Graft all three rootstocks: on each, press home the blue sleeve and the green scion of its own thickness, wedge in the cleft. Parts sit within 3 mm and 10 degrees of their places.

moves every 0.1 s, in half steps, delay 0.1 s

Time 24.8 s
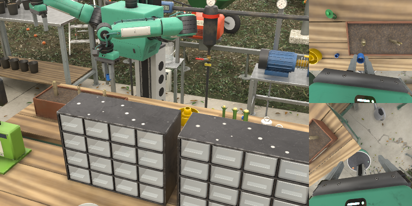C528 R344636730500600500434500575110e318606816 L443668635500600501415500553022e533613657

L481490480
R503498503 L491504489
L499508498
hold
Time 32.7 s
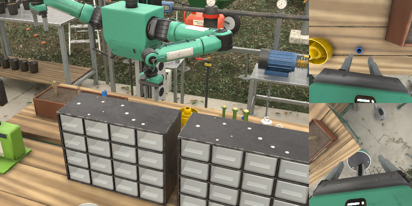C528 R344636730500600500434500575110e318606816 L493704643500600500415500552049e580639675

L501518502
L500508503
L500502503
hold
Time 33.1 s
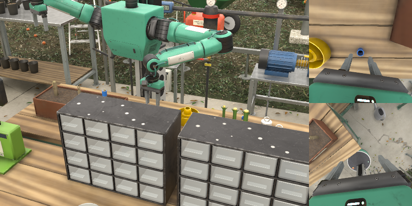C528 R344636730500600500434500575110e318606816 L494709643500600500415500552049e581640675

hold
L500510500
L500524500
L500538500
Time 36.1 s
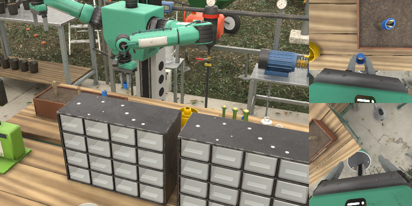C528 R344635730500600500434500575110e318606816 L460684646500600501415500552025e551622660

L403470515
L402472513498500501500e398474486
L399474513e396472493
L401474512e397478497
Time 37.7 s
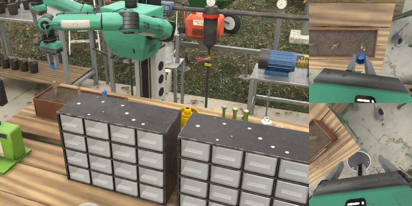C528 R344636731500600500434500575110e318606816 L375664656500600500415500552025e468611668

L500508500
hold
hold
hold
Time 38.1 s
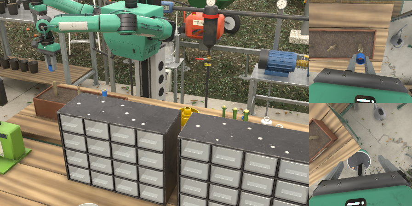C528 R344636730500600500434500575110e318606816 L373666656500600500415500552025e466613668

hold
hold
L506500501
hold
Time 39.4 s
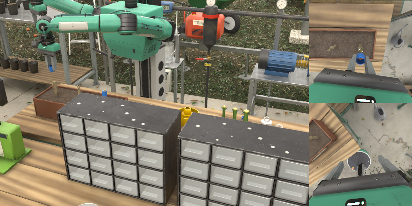C528 R344636731500600500434500575110e318606816 L373666656500600500415500552025e466613668

L504528502e496510498
L503542503
L503550503
L503546500
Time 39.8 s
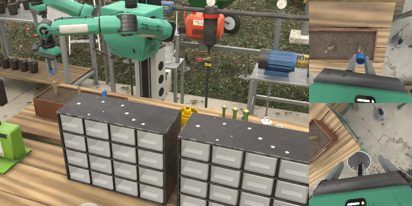C528 R344636731500600500434500575110e318606816 L373672656500600500415500552025e466615667

L503536500
L504526502
L504516502
hold
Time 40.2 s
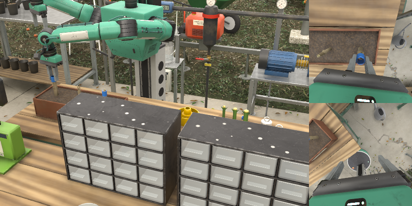C528 R344636730500600500434500575110e318606816 L373681656500600500415500552025e466619666

L503500500
hold
hold
hold
L504502502
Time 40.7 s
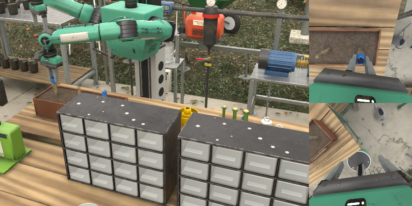C528 R344636731500600500434500575110e318606816 L373682656500600500415500552025e466620665

L504508502
L504510499
L503510500
L503508500e493502504
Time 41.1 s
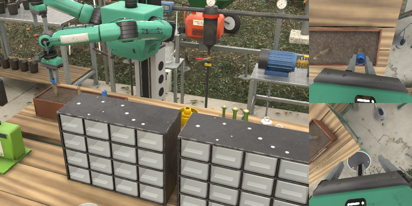C528 R344636731500600500434500575110e318606816 L373684656500600500415500552025e466621665

L503508500
L503508500
L504510502
L503508500
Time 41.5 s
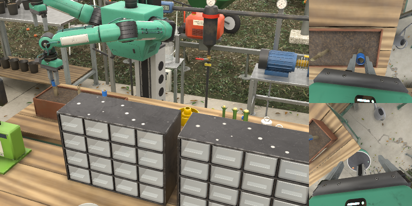C528 R344636731500600500434500575110e318606816 L373686656500600500415500552025e466621665

L503508500
L504508502
L504508502
L503512500
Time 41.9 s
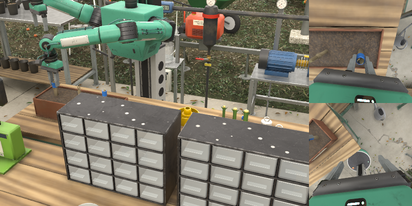C528 R344636731500600500434500575110e318606816 L373688656500600500415500552025e466622665

L503518500
L503522500
L503526500
L503532500
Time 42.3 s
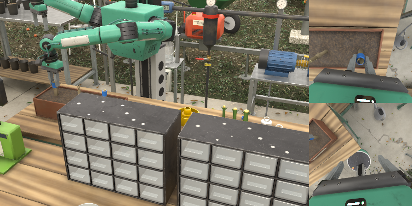C528 R344635731500600500434500575110e318606816 L373688656499600500415500552025e466622665

L503534500
L502500499
R500500497 L503500500
hold
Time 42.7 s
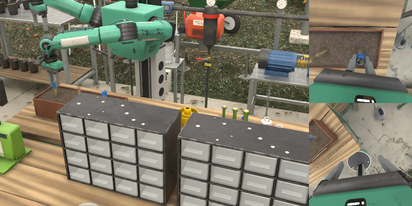C528 R344636730500600500434500575110e318606816 L373688656500600500415500552025e465623665

hold
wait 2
L503496500
L503494500
hold
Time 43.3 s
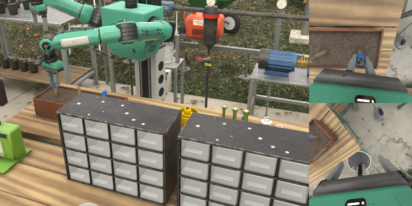C528 R344636731500600500434500575110e318606816 L373688656500600500415500552025e466623665

hold
L504498502500500500500
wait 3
L504498502500500500517
hold
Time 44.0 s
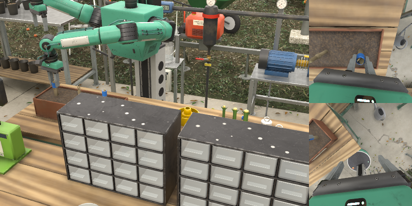C528 R344636731500600500434500575110e318606816 L373688656499600500415499552025e466623664

hold
L503498500
L503490500
L503472500
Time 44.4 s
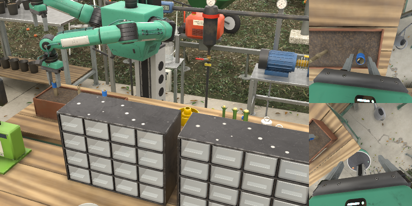C528 R344636731500600500434500575110e318606816 L373688656499600500415500552042e466623664

L507448499499500498500
L520426499
L541424497e535464495
L576450492e566466479
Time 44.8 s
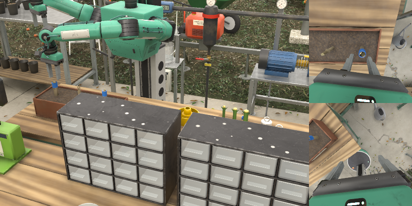C528 R344636731500600500434500575110e318606816 L376675656500600499415500552042e468618665

L599476485e591478469
L610492482e598490468
L611498484e602496473
L611500486e600500477
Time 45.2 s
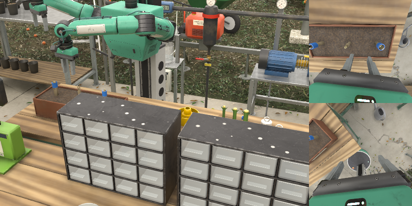C528 R344636730500600500434500575110e318606816 L397671653500600499415500552042e487612659

L611498486e603502483
L612500485e602506488
L609500485e599510494
L609500485e601510500
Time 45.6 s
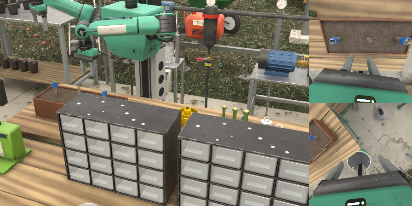C528 R344636731500600500434500575110e318606816 L421671650500600499415500552042e511612656

L609500485e599514504
L609498485e599518509
L608498486e598520515
L609500488e596526519
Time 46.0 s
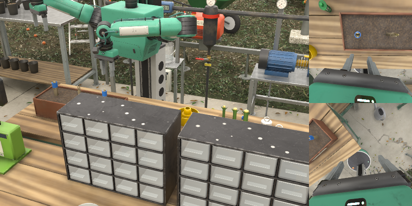C528 R344636730500600500434500575110e318606816 L445671646500600499415500552042e534615657

L608498486e593526524
L608498486e589528530
L608498486e588532534
L606498487e582536536
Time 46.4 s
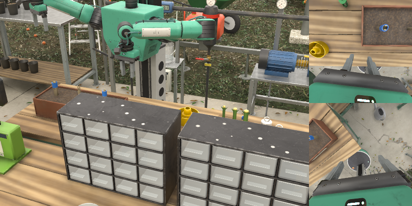C528 R344636730500600500434500575110e318606816 L469671643500600499415500552042e557620663

L605498486e576538538
L607498485e574540543
L606498487502500499500
L606498487
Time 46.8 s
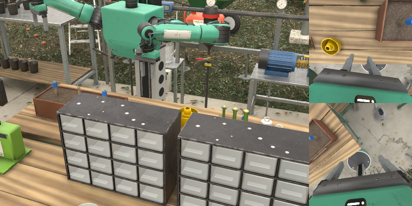C528 R344636730500600500434500575110e318606816 L492671639500600500415500553042e576629673

L606498487
L606498487
L606498487
L605498486
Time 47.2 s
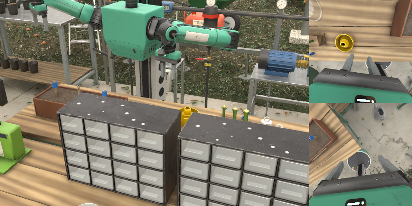C528 R344636730500600500434500575110e318606816 L516671636500600500415500552042e589640684

L605498486
L608498486
L608498486e522540539
L606500487
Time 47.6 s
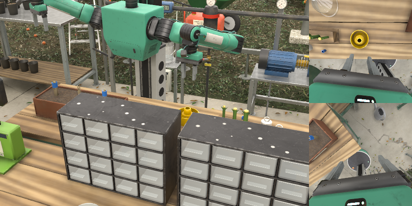C528 R344636730500600500434500575110e318606816 L540671633500600500415500552042e598650695

L604504487
L602512486
L599524485e518504534
L595538486500500500500e522492542
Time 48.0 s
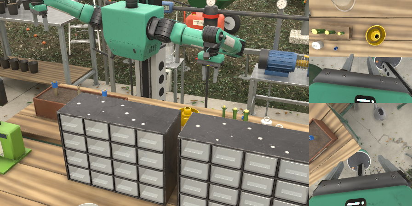C528 R344636730500600500434500575110e318606816 L563673630500600500415500552042e602657703

L589550489e519488539
L585560490e515494534
L578568490e513498531
L575572490e509500524
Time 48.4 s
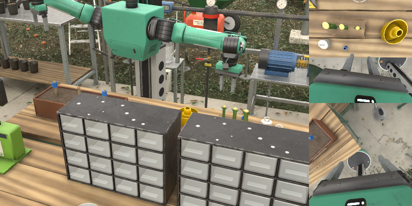C528 R344636730500600500434500575110e318606816 L584686627499600500415499552042e606656712

L570572491e506504516
L566572492e503504510
L553566495e502504509
L532552497e501500504
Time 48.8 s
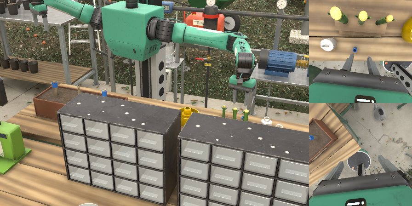C528 R344635730500600500434500575110e318606816 L599702625500600501415499552042e608657716

L513536500e500500500
L503522500e499504498
L498510501e499504498
Le500496500
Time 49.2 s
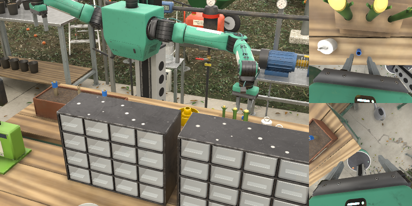C528 R344636730500600500434500575110e318606816 L602710624500600500415500552042e608657717

hold
hold
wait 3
L497496503
L495496504
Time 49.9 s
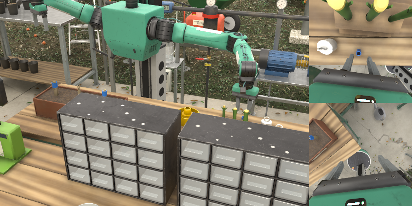C528 R344636730500600500434500575110e318606816 L602711624500600500415500552042e608657717

hold
hold
L500498503
L503508500
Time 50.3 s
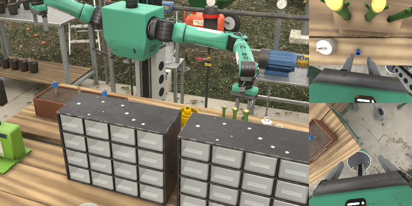C528 R344636730500600500434500575110e318606816 L601710624500600500415500552042e608657717

L506518498
L506532498
L503540497
L503534500
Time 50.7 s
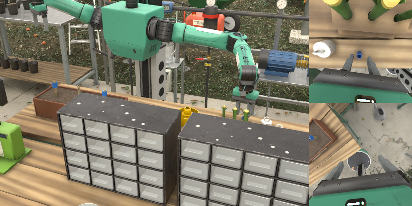C528 R344636730500600500434500575110e318606816 L603716624500600500415500552042e608656716

L501522502
Le499506498
L500500503
hold
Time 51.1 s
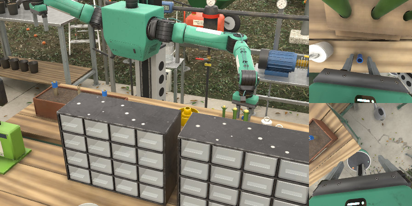C528 R344636730500600500434500575110e318606816 L603721623500600500415500552042e607657715

L500496503500500500460
L500496503500500500460
L500498503500500500470
L500498503
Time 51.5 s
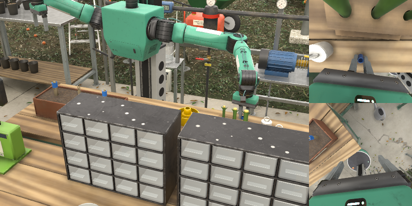C528 R344636730500600500434500575110e318606816 L603721623500600500415500552018e607657716

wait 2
L500480503
L497458503
L480438504
L460424508
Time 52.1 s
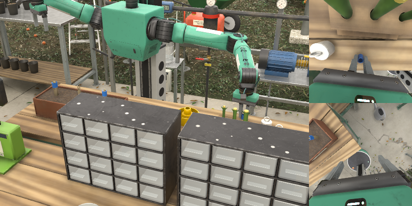C528 R344636730500600500434500575110e318606816 L603717623500600500415500552018e608657716

L444420510e498500494
L431422510e495502488
L421428511e493500482
L415434510500500500500
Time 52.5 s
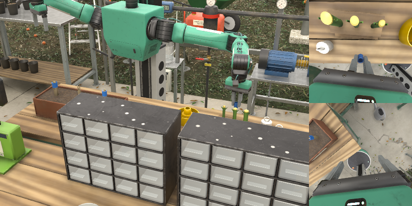C528 R344636730500600500434500575110e318606816 L591700624500600500415500552018e607657715

L411442511
L405452514
L401464515
L398474514
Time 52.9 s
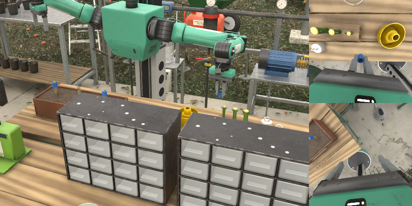C528 R344636730500600500434500575110e318606816 L571688626500600500415500552018e605655710

L396480513
L396482513
L395482514
L398482514
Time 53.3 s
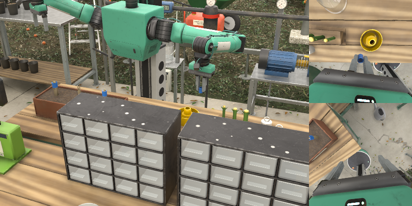C528 R344636730500600500434500575110e318606816 L548683629500600500415500552018e601651701

L395482514
L396482513
L396482513
L396482513
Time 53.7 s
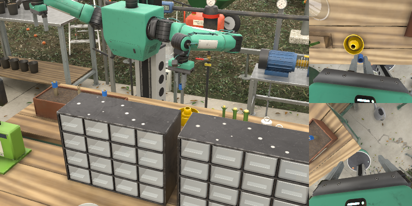C528 R344636730500600500434500575110e318606816 L525680631500600500415500552018e594646689

L395482514500500500500e443468441
L398482514e440462443
L398480514
L398482514
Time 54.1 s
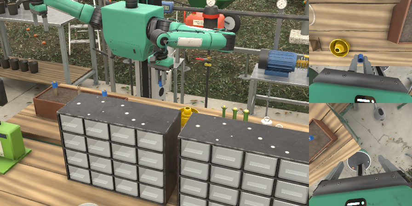C528 R344636730500600500434500575110e318606816 L502677633500600500415500552018e582639676

L395482514
L396482513498500501500
L396484513e416470455
L396482513e412470459
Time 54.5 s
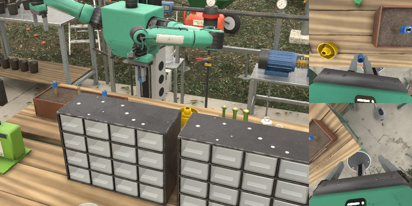C528 R344636730500600500434500575110e318606816 L479673636500600500415500552018e565633665

L396480513e407472463
L396482513e404474468
L398484514e403476474
L398484514e403476479
